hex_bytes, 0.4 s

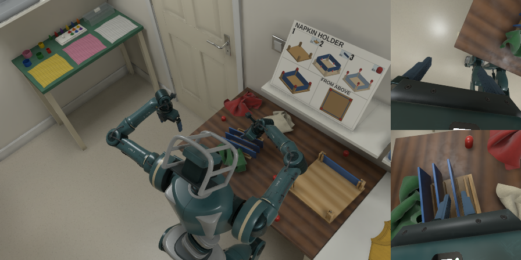R 43 1552 1160, -50 79 36, 57 0 82, 26. L -328 1411 1158, -1 100 0, 81 1 -59, 110. Base. Camera 2369, -11 78 61, 99 14 0

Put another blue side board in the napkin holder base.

7C67FD844800800800C34800800800800800800000800800800
